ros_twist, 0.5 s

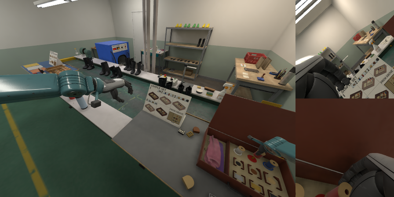R 392 -703 116, 1 -4 -100, 42 -91 4, 25, tips 15 28 124, 21 67 125, 4 69 125. L 500 108 474, 31 -28 -91, -66 62 -42, 41, tips 15 -19 124, 21 -75 125, 4 -75 125. Base. Head 0 37. Camera 102 0 761, 80 0 -60, 0 -100 0

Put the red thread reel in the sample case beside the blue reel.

right_twist: {linear: {x: 0.000, y: 0.000, z: -0.025}, angular: {x: 0.00, y: 0.00, z: 0.00}}
right_gripper: {position: 0.010}
right_thumb: {thumb_x: 0.000, thumb_y: 0.000, thumb_z: 0.000}
right_index: {index_x: 0.000, index_y: 0.000, index_z: 0.000}
right_middle: {middle_x: 0.000, middle_y: 0.000, middle_z: 0.000}
left_twist: {linear: {x: 0.000, y: 0.000, z: 0.000}, angular: {x: 0.00, y: 0.00, z: 0.00}}
left_gripper: {position: 0.042}
left_thumb: {thumb_x: 0.000, thumb_y: 0.000, thumb_z: 0.000}
left_index: {index_x: 0.000, index_y: 0.000, index_z: 0.000}
left_middle: {middle_x: 0.000, middle_y: 0.000, middle_z: 0.000}
cmd_vel: {linear: {x: 0.000, y: 0.000}, angular: {z: 0.000}}
head: {pan: 0.00, tilt: 0.00}
